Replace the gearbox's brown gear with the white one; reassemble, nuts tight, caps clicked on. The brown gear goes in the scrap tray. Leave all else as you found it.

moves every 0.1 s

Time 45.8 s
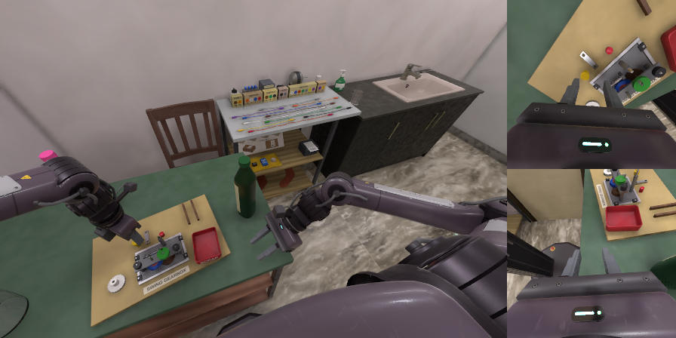C547 R501645303429564471462500592040e612580285 L410646312500600500590500456046e384542252

L534486486500526500500e506487505
L540494484500527500500e508490508
L539499484500527500500
L534500486500527500500
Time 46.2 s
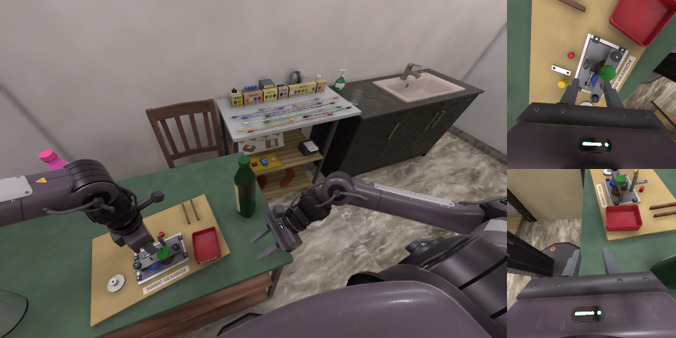C547 R501645303429564471462500592040e612580285 L426643306500600500564501424046e386537254

L526503489500523500500
R500500499 L516508492500516499500
L509511495499509499500
L503510498500504500500
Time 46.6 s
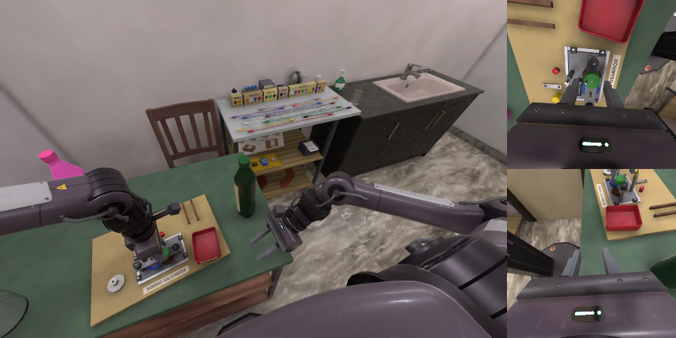C547 R501645303429564471462500592040e612580285 L433647303500600500546500411046e389537258

L500506500
hold
hold
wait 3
L499499498
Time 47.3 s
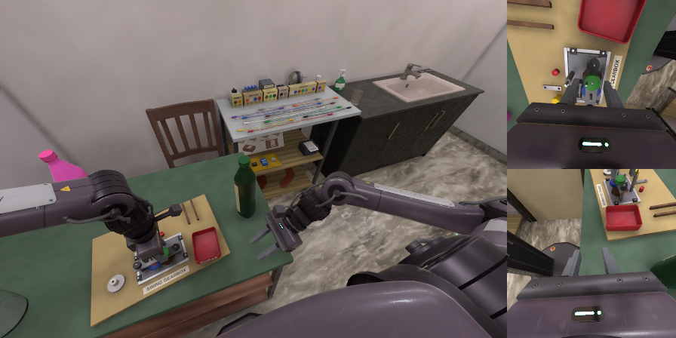C547 R501645303429564471462500592040e612580285 L432648303500600500546500411046e389538258

hold
hold
hold
L500504498
L500508498
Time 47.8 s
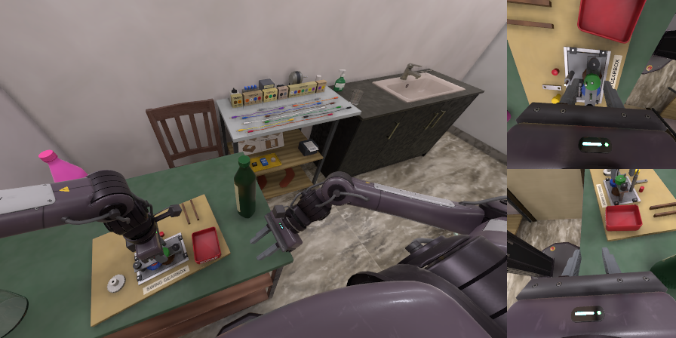C547 R501645303429564471462500592040e612580285 L432649303500600500546500411046e389539258

L500509498
L499506499
L499503499
hold
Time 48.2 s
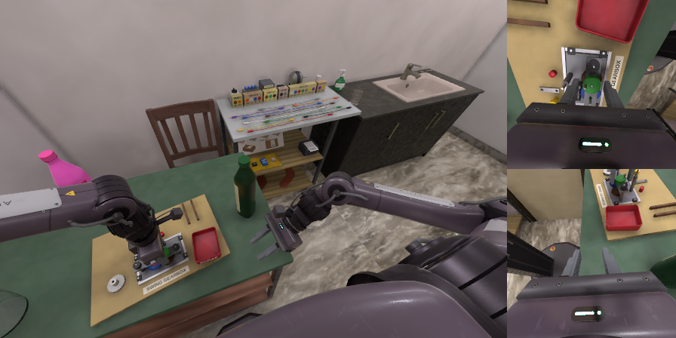C547 R501645303429564471462500592040e612580285 L432651303500600500546500411046e389540259

hold
L500500499500499500479
hold
L500499499500500500500
hold
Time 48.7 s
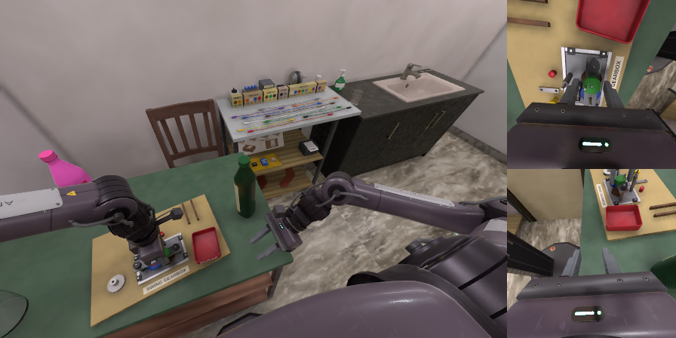C547 R501645303429564471462500592040e612580285 L432652303500600500547500412041e389541259

hold
hold
L499498498
L499491498e501492499
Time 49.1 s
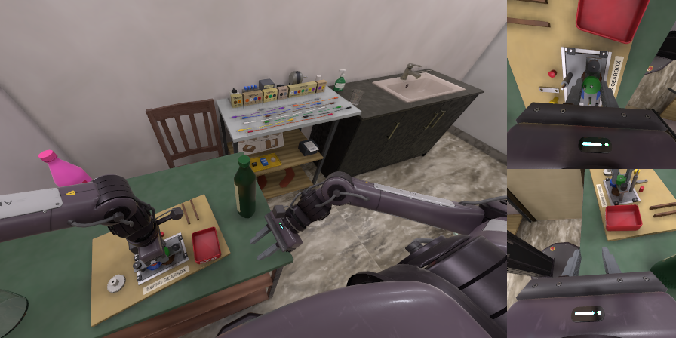C547 R501645303429564471462500592040e612580285 L432651303500600500547500412033e389540259

L499483500500500500490
L498477504
L496476509
L492484520
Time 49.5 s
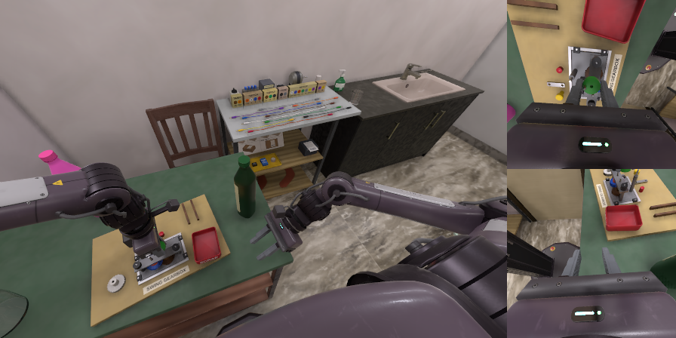C547 R501645303429564471462500592040e612580285 L431643305500600500547500412033e389535257

L488494531
L485503538
L484510541e518508522
L484521540e521516525
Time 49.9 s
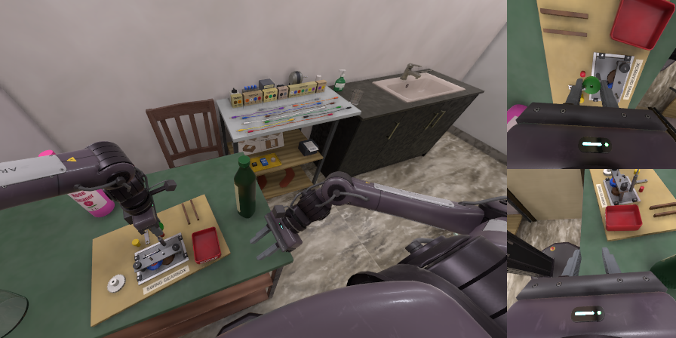C547 R501645303429564471462500592040e612580285 L425644321500600499547499412033e395537264

L486530538e520529524
L488533529e518534520
L491530521
L495524511
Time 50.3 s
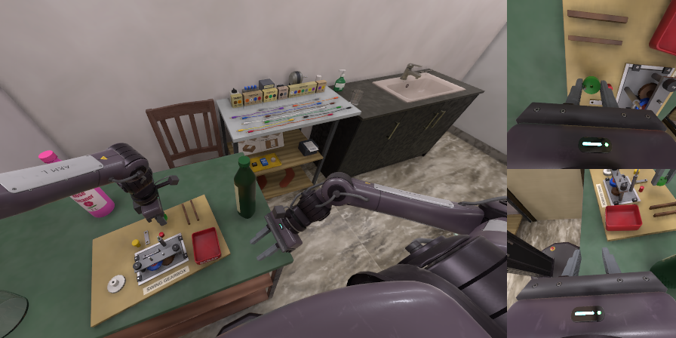C547 R501645303429564471462500592040e612580285 L420657335500600499547499412033e403549273

L498518504
L499512500
L499507499
hold
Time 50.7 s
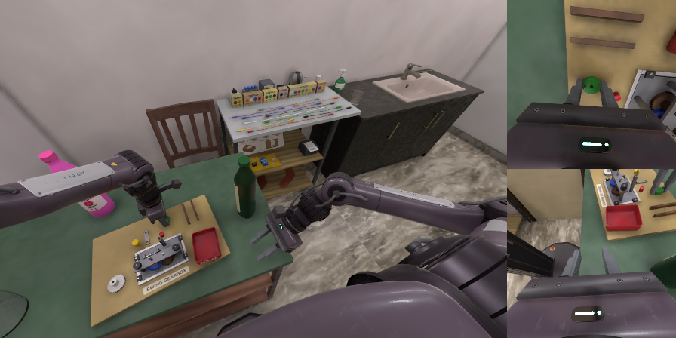C547 R501645303429564471462500592040e612580285 L420663337500600500547500412033e405554274

hold
L500500498500500500513
hold
hold
hold
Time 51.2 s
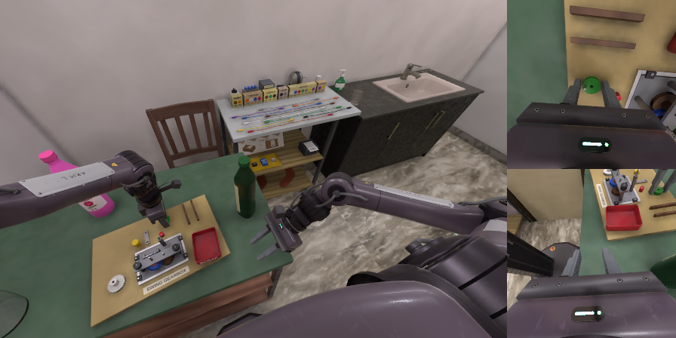C547 R501645303429564471462500592040e612580285 L420663337500600500547500412045e405554274

hold
L500500498
L500499498
L500492498
L499482499500501500486
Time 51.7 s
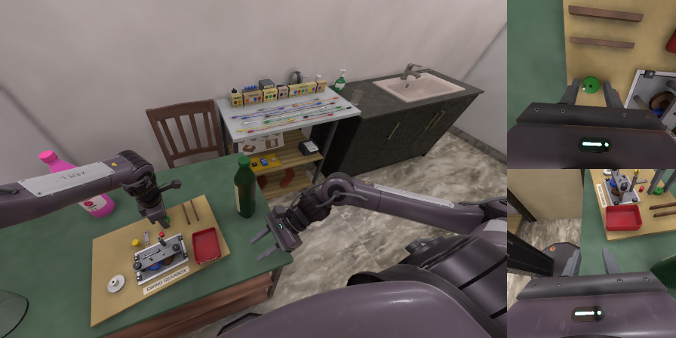C547 R501645303429564471462500592040e612580285 L420662336500600500547500412046e405553274

L499469499501504500500
L500463498500510500500
L502469496500526500500
L503480494500542500500e499484497
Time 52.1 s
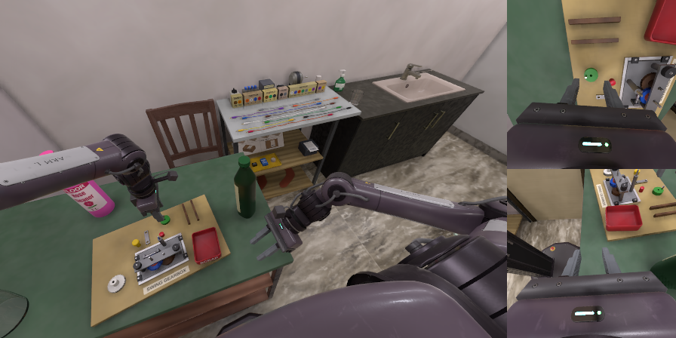C547 R501645303429564471462500592040e612580285 L420649336500600500527500404046e402544272

L505491491500550500500e498491497
L506497489500552500500e499494498
L508500486500553500500e497497497
L511499485500553500500e496497496
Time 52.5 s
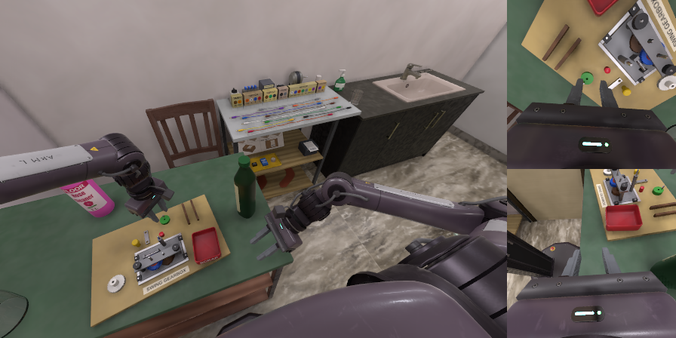C547 R501645303429564471462500592040e612580285 L423646332500600500452500413032e401540270

L512499482500553500500e495499496
L513500481500553500500e496496496
L513500480500552500500e496497496
L513500480500552500500
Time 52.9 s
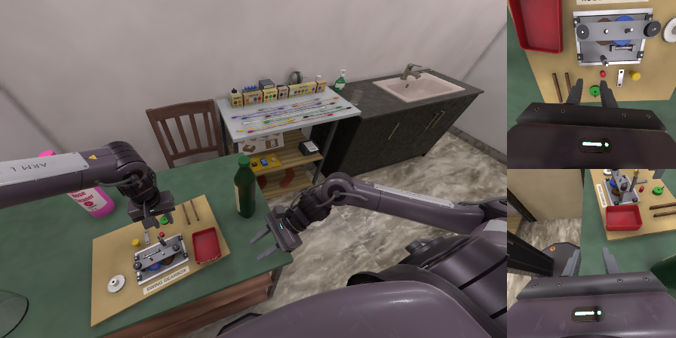C547 R501645303429564471462500592040e612580285 L429647324500600500403500474032e398538268

L513499480500553500500e497495496
L514499480500553500500e498495497
L513499481500552500500e502491499
L512500482500552500500e502491499
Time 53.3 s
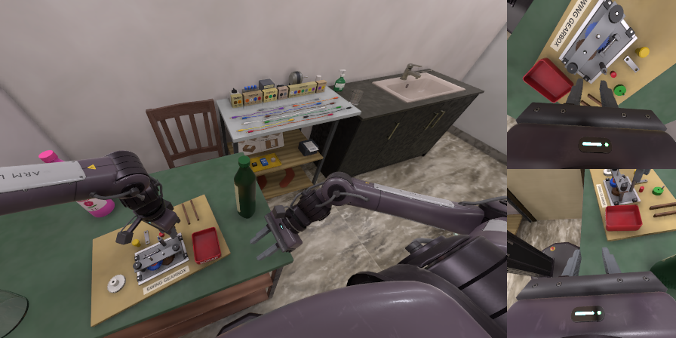C547 R501645303429564471462500592040e612580285 L435646316500600500414500552032e398534266

L511500483500553500500e500497499
L509499486500553500500e502495500
L507499488500552500500e501498500
L506500490500552500500e500500500
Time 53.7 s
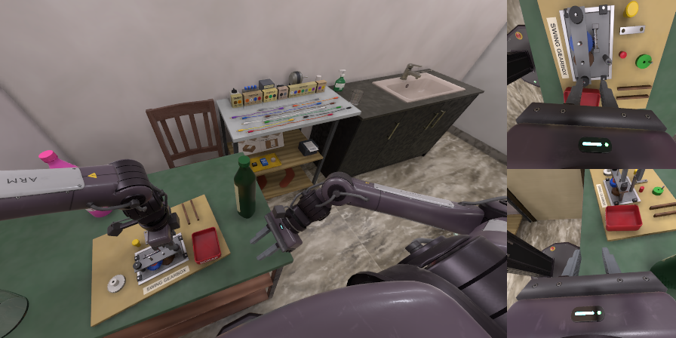C547 R501645303429564471462500592040e612580285 L439646310500600501478499598032e398532266

L504500492500553500500e500501500
L502499495500552500500e504497502
L501499497500545500500
L501500498500535500500
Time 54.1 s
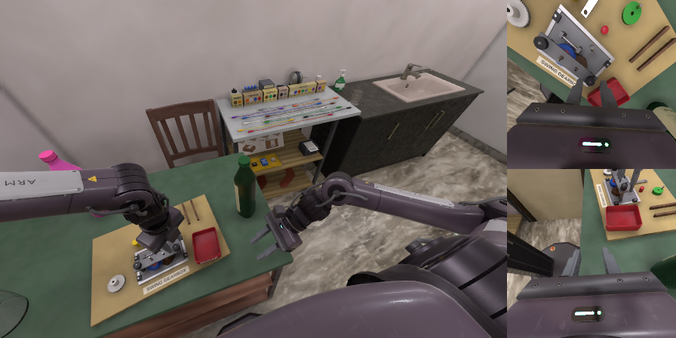C547 R501645303429564471462500592040e612580285 L440646308500600501551500586032e399530266

L500503498500520500500
L499505499
hold
hold
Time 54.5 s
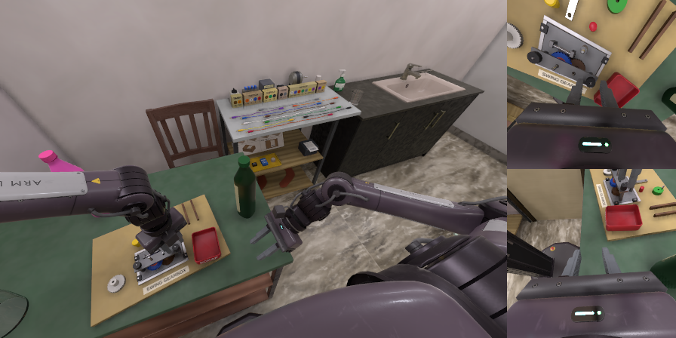C547 R501645303429564471462500592040e612580285 L440648308500600500565500576032e400530266

hold
L500501498500510500500
L499503497500519500500
L499505498500514500500
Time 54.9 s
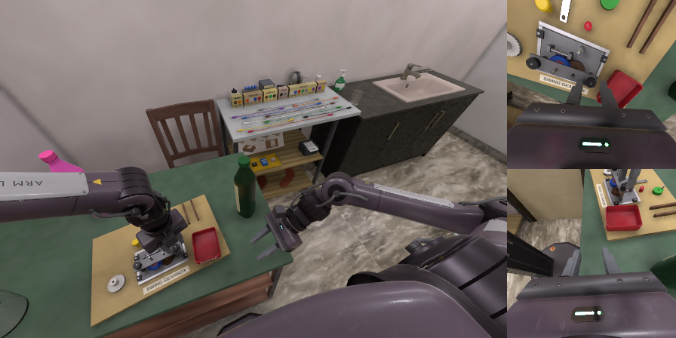C547 R501645303429564471462500592040e612580285 L440649307500600500575500566032e401530267

L500506499
L500506499
L499505498500500500477
L499503498
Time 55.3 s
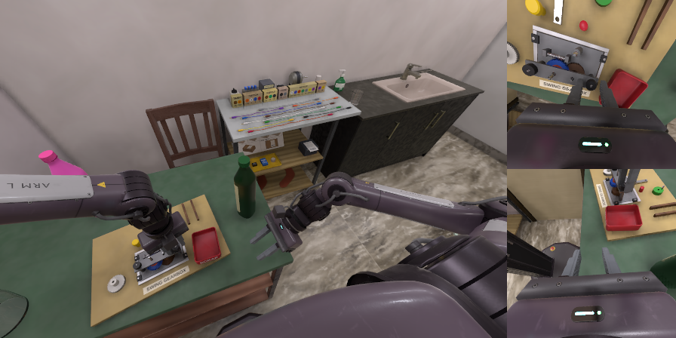C547 R501645303429564471462500592040e612580285 L440651307500600500578500562032e401531268

hold
hold
hold
hold
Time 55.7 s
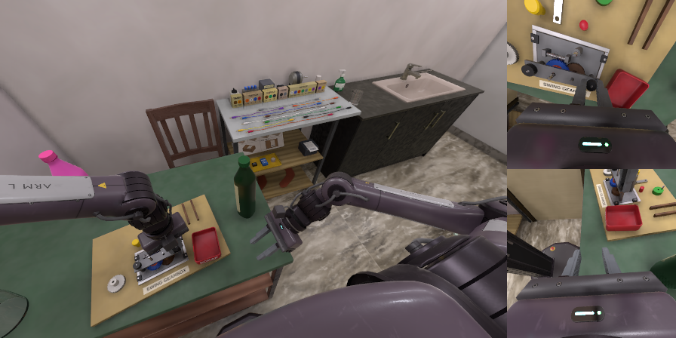C547 R501645303429564471462500592040e612580285 L440652307500600500578500562018e401531268

L499499499500495500500
L500499499500475500500
L500499499500452500500
L499499499500442500500
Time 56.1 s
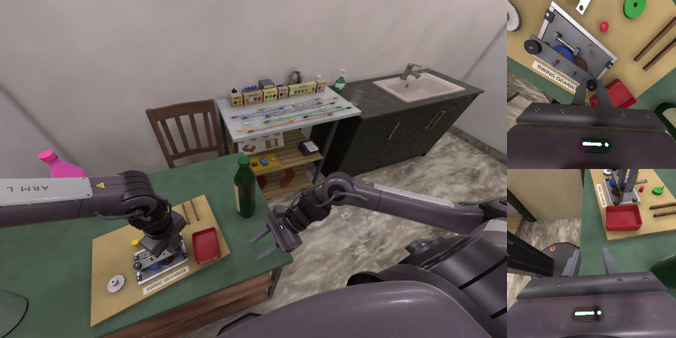C547 R501645303429564471462500592040e612580285 L441652307500600500540500592018e399534267

L499499499500441500500
L499499499500441500500
L499499499500441500500e493514497
L499499499500441500500
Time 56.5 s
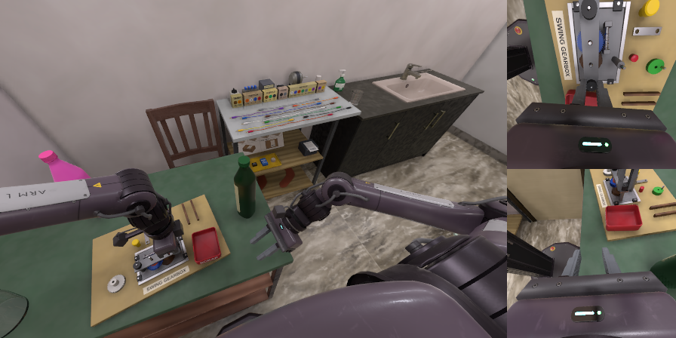C547 R501645303429564471462500592040e612580285 L440652307500600500453500588018e395541265

L500499499500441500500
L499499499500441500500
L499499499500441499500e496511497
L499499499500442500500
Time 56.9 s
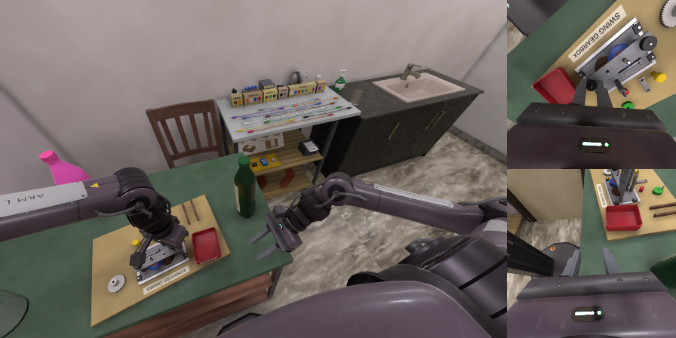C547 R501645303429564471462500592040e612580285 L440652307500600500402500519018e392548264

L500500499500441500500
L499500499501441500500
L499499499501441500500
L499499499500441500500
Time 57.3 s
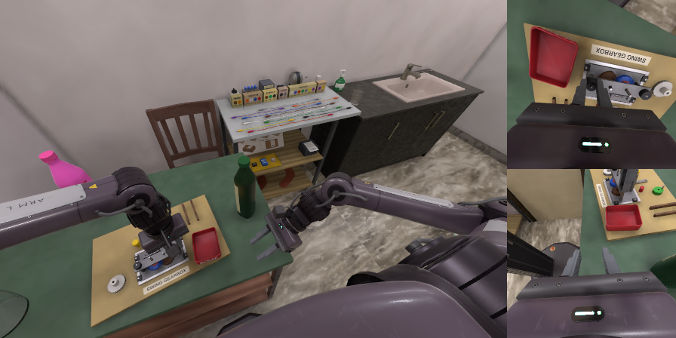C547 R501646303429564471462500592040e612580285 L441652307500600500424500435018e390554262

L499499499500441500500e498511497
L499499499501441500500e500502500
L499500499500441500500e500499500
L499500499500441500500e500499500
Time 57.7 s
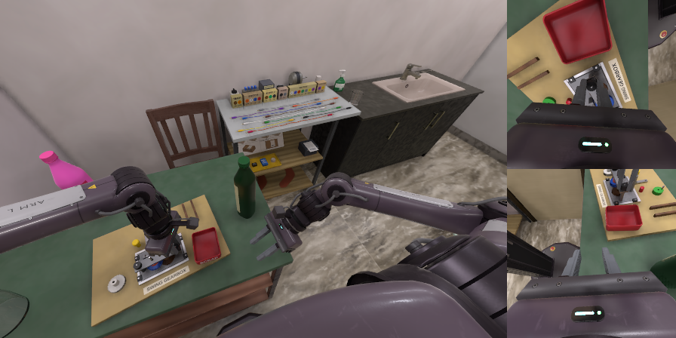C547 R501646303429564471462500592040e612581285 L440652307500600500504500400018e390557261

L499499499501441500500e501499501
L499499499500441500500e500502500
L499499499500441500500e501497502
L499499498500442500500
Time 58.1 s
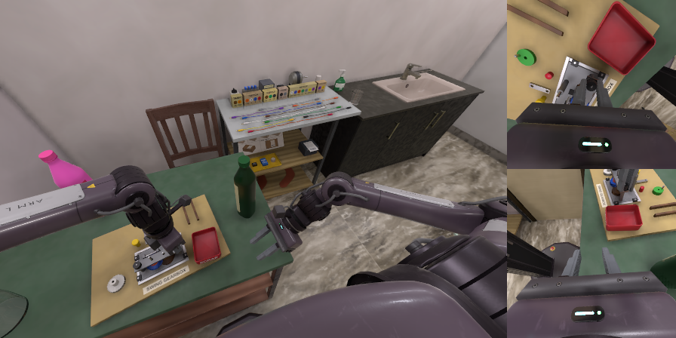C547 R501645303429564471462500592040e612580285 L440651307500600500581500441018e390555261

L499499498500442500500e500498500
L499499499500441500500e501498501
L499500499500443500500
L500500499500459500500
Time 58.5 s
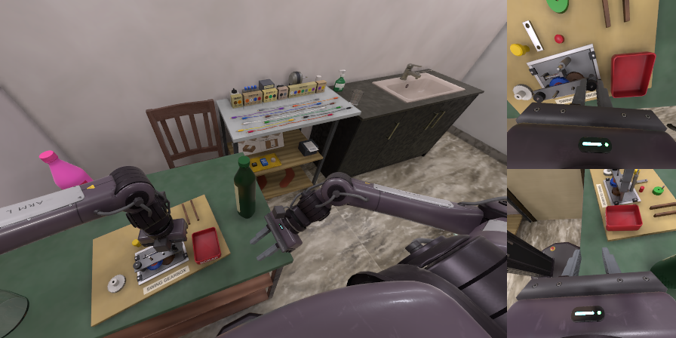C547 R501646303429564471462500592040e612580285 L440652307500600500598500521018e389557261

L500499498500476500510
L500499498500489500509
hold
L500499499
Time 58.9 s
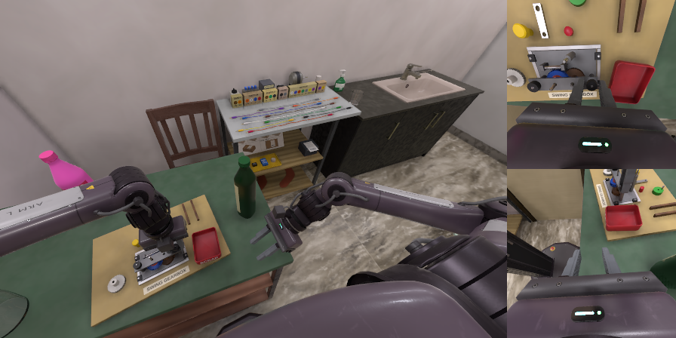C547 R501645303429564471462500592040e612580285 L440652307500600500594500535028e389559260

L500499499500500500500
hold
L500500499
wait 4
L500499499501525500500e501492502
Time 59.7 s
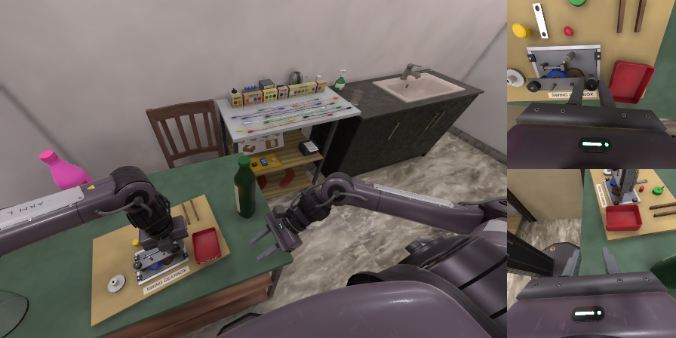C547 R501645303429564471462500592040e612580285 L441652307500600500593500535027e389559261

L500499499501550500500
L499499499500558500500
L499500499500559500500e503487505
L499500499500559500500
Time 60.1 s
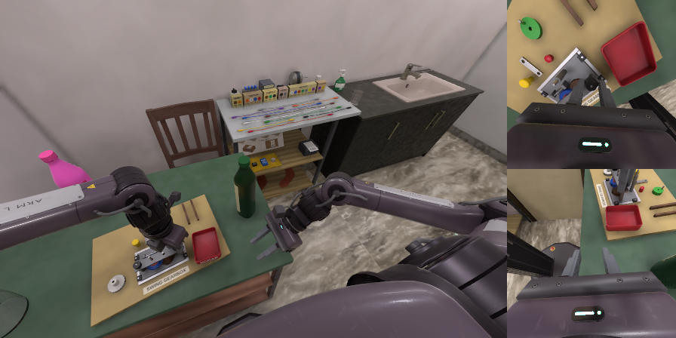C547 R501645303429564471462500592040e612580285 L441652307500600500590500456027e390553262

L500499499500559500500
L500499499500559500500e505487505
L500499499501559500500
L499499498501559500500
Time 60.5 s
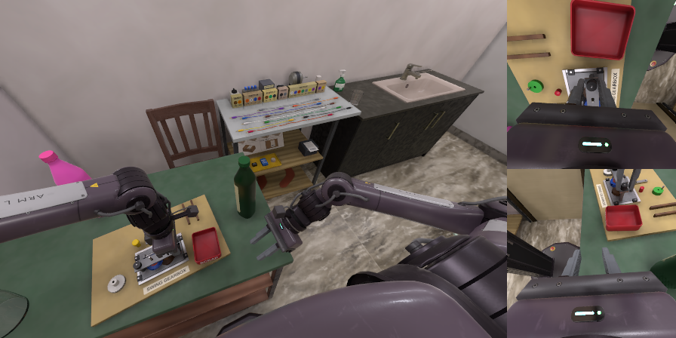C547 R501645303429564471462500592040e612580285 L441652307500600500521500402027e392548263

L499499498500559500500e507485505
L500499499500559500500
L500499499501559500500
L500500499501559500500e509485505
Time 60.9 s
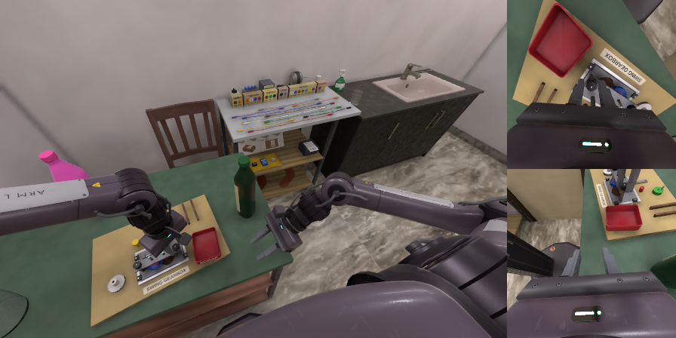C547 R501645303429564471462500592040e612580285 L440651307500600500437500422027e394541265

L500500499500559500500
L499499499500559500500
L499499499501558500500e504495502
L500499499501558500500e499502500
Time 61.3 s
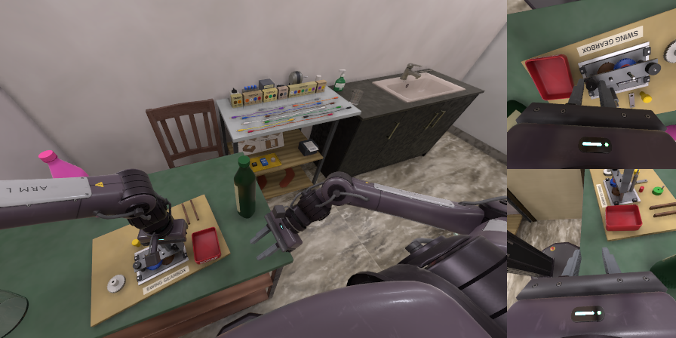C547 R501645303429564471462500592040e612580285 L440651307500600500400500501027e397536266

L500500498500559500500e499503500
L499500499500559500500e499502500
L500499499500559500500e499502500
L500499499500559500500e501499501
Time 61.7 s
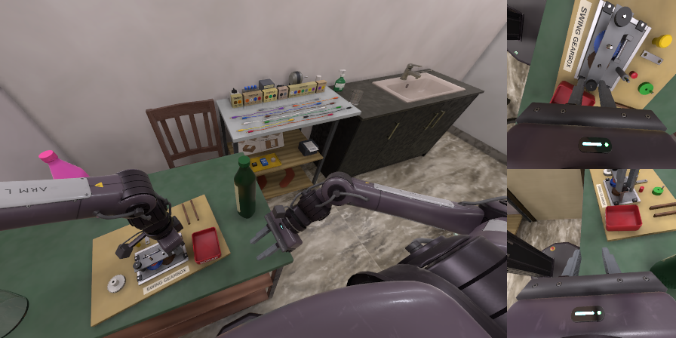C547 R501645303429564471462500592040e612580285 L441651307500600500438500579027e397537266

L500500499500559500500e501500501
L499499499501559500500
L499499499500559500500
L500499499500559500500
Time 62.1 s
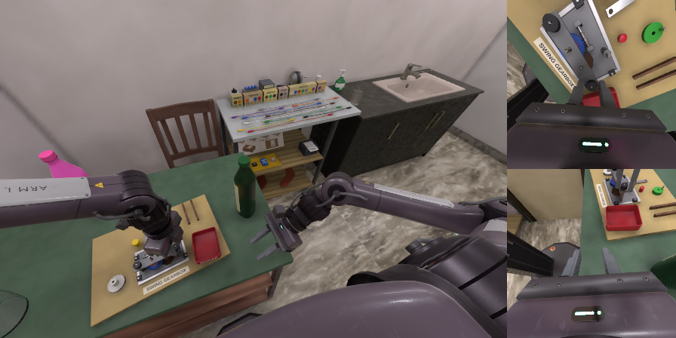C547 R501645303429564471462500592040e612580285 L441651307500600500523500597027e399534267

L500500499500556500500
L499500498500541500500
L499499499500525500482
L500499499500511500500
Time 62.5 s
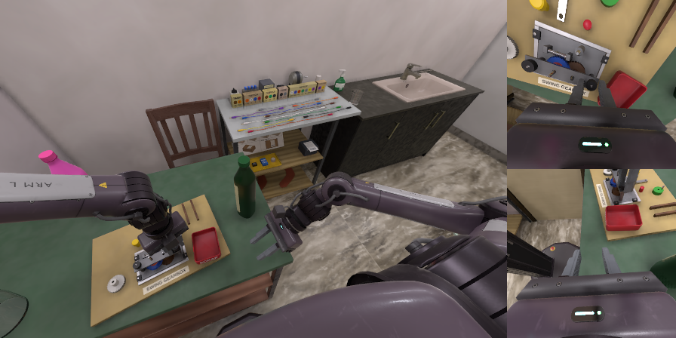C547 R501645303429564471462500592040e612580285 L440651307500600500576500565027e403529268

L499499499500503500500
hold
hold
hold
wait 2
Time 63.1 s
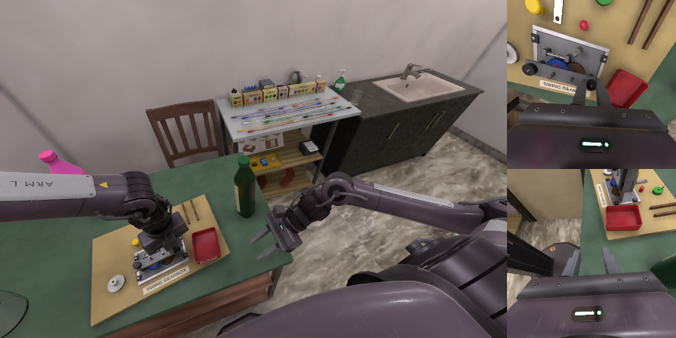C547 R501645303429564471462500592040e612580285 L440651307500600500578500562018e403529269

L499500499501475500500
L499500499501450500500
L499500499500442500500
L499500499500441500500
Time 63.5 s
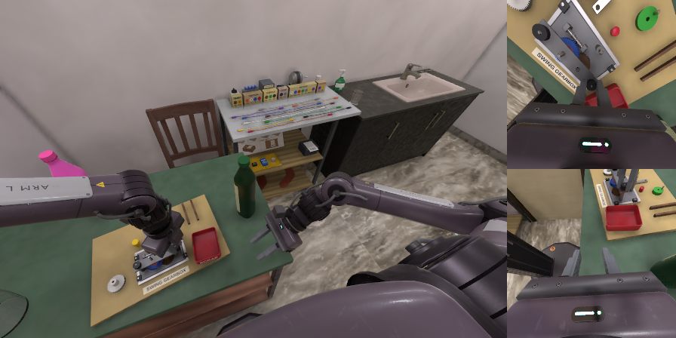C547 R501645303429564471462500592040e612580285 L440651307500600500519500598018e399534267

L499500499500441500500
L499500499500441500500
L499500499500441500500
L499500499500441500500
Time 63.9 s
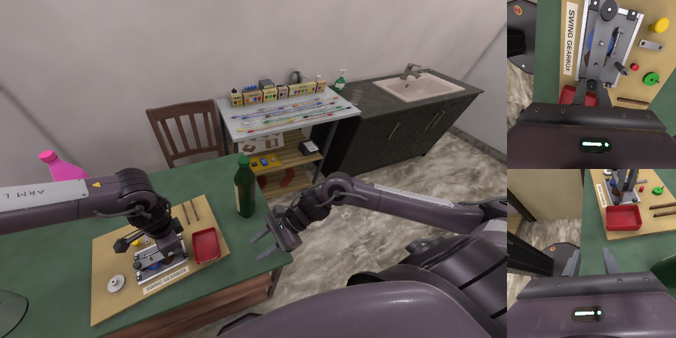C547 R501645303429564471462500592040e612580285 L440651307500600500435500576018e394542265

L499500498500441500500e496513498
L499500498500441500500
L499500498500441500500
L500500498500441500500
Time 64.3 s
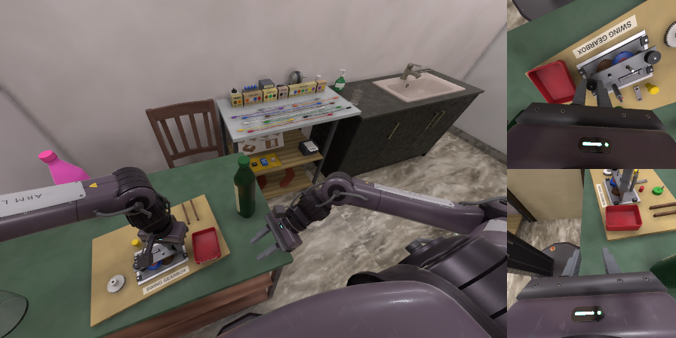C547 R501645303429564471462500592040e612580285 L440651307500600500400500497018e392548263

L500500498500441500500
L500500498500441500500e497512498
L500500498500441500500
L500500498500441500500
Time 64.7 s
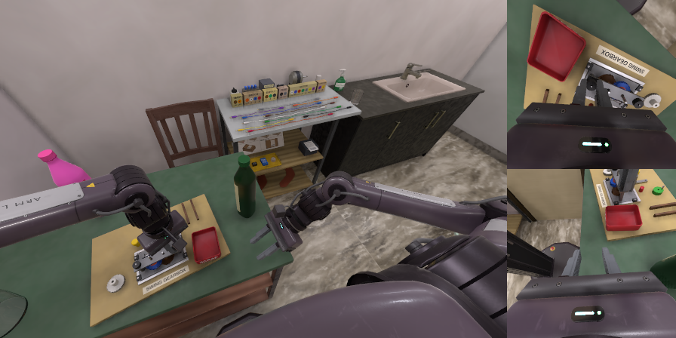C547 R501645303429564471462500592040e612580285 L440651307500600500441500420018e390553262

L500500498500441499500e499508499
L500500499500441499500e500499500
L500500499500441500500
L500500499500441500500e501501501
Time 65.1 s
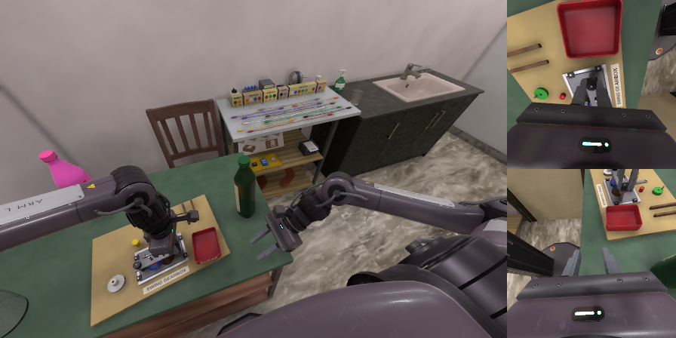C547 R501645303429564471462500592040e612580285 L440651307500600500526500403018e390556261

L500500499500441499500e500500500
L500500499500441499500e500498500
L500500499500441500500e499499499
L500500499500441500500
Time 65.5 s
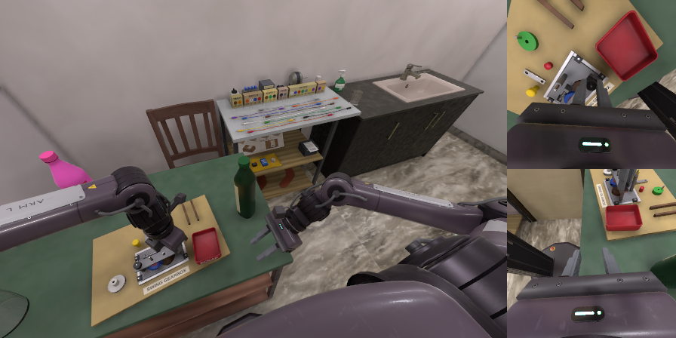C547 R501646303429564471462500592040e612580285 L440651307500600500592500460018e390555262

L500500499500441500500e499500499
L499500499501444500500
L499500499501459500500e500502500
L499500499500475500510
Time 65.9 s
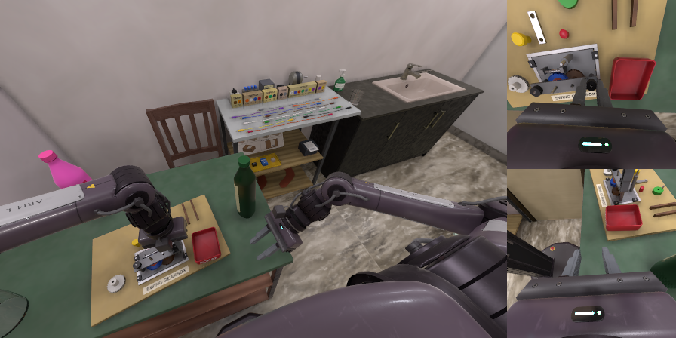C547 R501645303429564471462500592040e612580285 L440651307500600500596500530018e390556261

L499500499501488500509
hold
hold
hold
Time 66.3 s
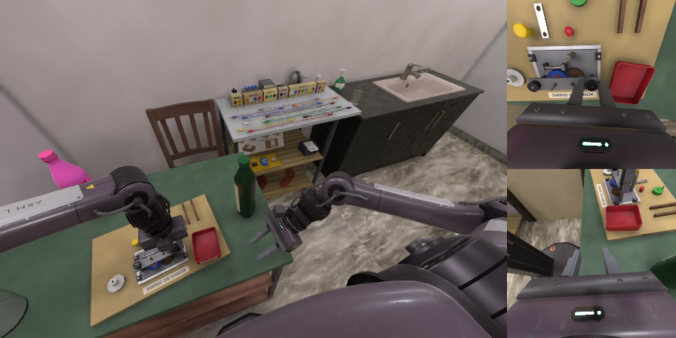C547 R501645303429564471462500592040e612580285 L440651307500600500593500536027e390557261

hold
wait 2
L500499499500525500500
L500499499500550500500
L500499499500558500500e503487506
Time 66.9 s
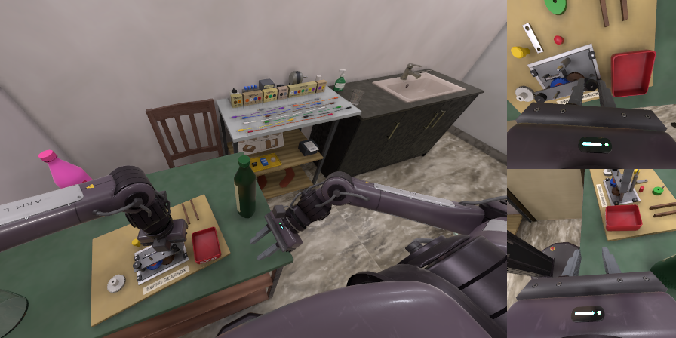C547 R501645303429564471462500592040e612580285 L440651307500600500600500499027e390555261

L500499499500559500500
L500499499500559500500
L499500499500559500500e504488504
L499500499500559500500
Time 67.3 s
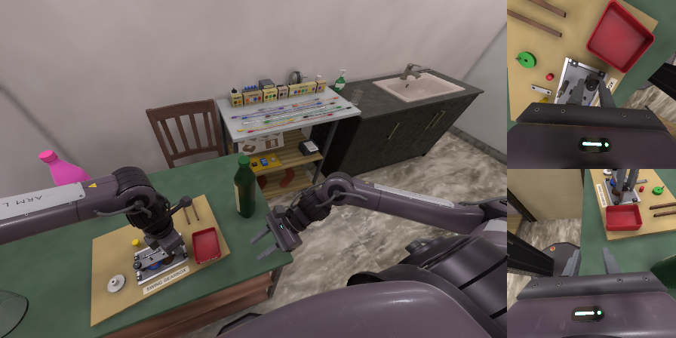C547 R501645303429564471462500592040e612580285 L440651307500600500562500421027e391549263

L500499499500559500500e506485505
L500499498501559500500
L500499499501559500500
L500499499500559500500e509485506
